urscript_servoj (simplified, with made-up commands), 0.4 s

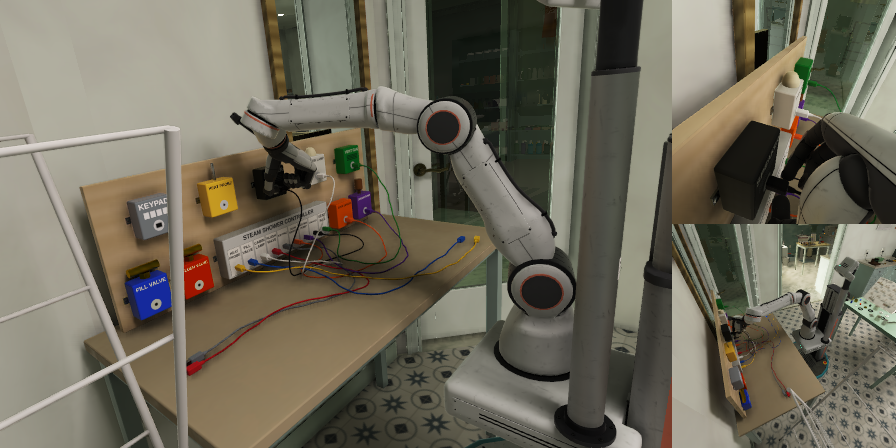R joints -18 23 67 -74 98 90, 750 45 226, 45 -1 -89, 0 -100 0, 10, tips 24 44 155, 25 89 156, 9 62 105, -14 57 92, -30 55 84. Torso joints 326. Base. Camera -161 821 485, 65 -70 -30, -75 -65 -10
servoj([-0.3105, 0.3987, 1.1628, -1.2865, 1.7078, 1.5774])
rq_move(237)
set_thumb([0.024, 0.044, 0.155])
set_index([0.025, 0.089, 0.156])
set_middle([0.009, 0.062, 0.105])
set_ring([-0.014, 0.057, 0.092])
set_little([-0.030, 0.055, 0.084])
set_torso([0.326])
set_base([0.000, 0.000, 0.0000])

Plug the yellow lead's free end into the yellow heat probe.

servoj([-0.3146, 0.3361, 1.2310, -1.2867, 1.7067, 1.5844])
rq_move(226)
set_thumb([0.024, 0.040, 0.155])
set_index([0.024, 0.093, 0.156])
set_ring([-0.014, 0.058, 0.094])
set_little([-0.030, 0.056, 0.083])
set_base([0.000, 0.000, 0.0001])
